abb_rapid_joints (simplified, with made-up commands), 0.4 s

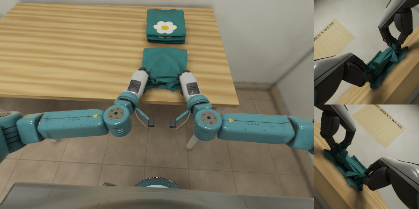R joints 59 36 -92 120 -34 -76 89, 526 -73 834, 68 8 -73, 71 18 68, 0, tips 16 47 121, 22 60 126, 4 52 122. L joints 53 35 -84 119 -35 -73 83, 526 65 836, 68 -8 -73, -71 18 -68, 0, tips 17 -45 121, 21 -61 126, 5 -59 125. Torso joints 230. Base. Camera 168 3 1267, 51 2 -86, 5 -100 0
T_ROB_R: MoveAbsJ [59.3,36.0,-91.8,119.6,-33.7,-75.7,89.2], v10, fine, tool0;
T_ROB_R: g_MoveTo 0.0;
T_ROB_R: Set_thumb [16.2,46.7,121.2];
T_ROB_R: Set_index [22.1,59.5,125.9];
T_ROB_R: Set_middle [3.7,51.8,122.5];
T_ROB_L: MoveAbsJ [52.7,34.6,-84.2,119.2,-35.2,-72.7,83.5], v10, fine, tool0;
T_ROB_L: g_MoveTo 0.0;
T_ROB_L: Set_thumb [17.0,-44.8,121.4];
T_ROB_L: Set_index [21.4,-60.5,125.7];
T_ROB_L: Set_middle [5.5,-58.8,125.1];
Set_torso [230.0];
Set_base [0.0,0.0,0.0];

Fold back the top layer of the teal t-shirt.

T_ROB_R: MoveAbsJ [58.6,36.2,-92.0,120.5,-34.4,-76.5,89.0], v20, fine, tool0;
T_ROB_R: Set_thumb [20.7,76.1,103.2];
T_ROB_R: Set_index [18.8,31.1,111.7];
T_ROB_R: Set_middle [4.6,44.2,118.4];
T_ROB_L: MoveAbsJ [52.0,34.6,-84.4,119.9,-36.2,-73.4,83.4], v20, fine, tool0;
T_ROB_L: Set_thumb [20.0,-74.0,104.4];
T_ROB_L: Set_index [19.5,-33.1,112.3];
T_ROB_L: Set_middle [5.2,-45.7,118.6];
